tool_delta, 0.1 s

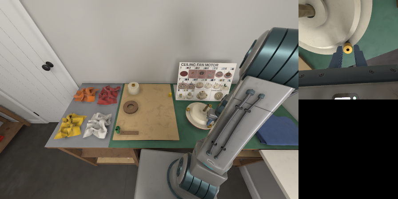R 386 625 318, 0 100 0, 93 0 -37, 25. Base. Camera 716, 0 77 64, 100 0 0

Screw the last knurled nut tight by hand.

R500499501500500464500 B500500500
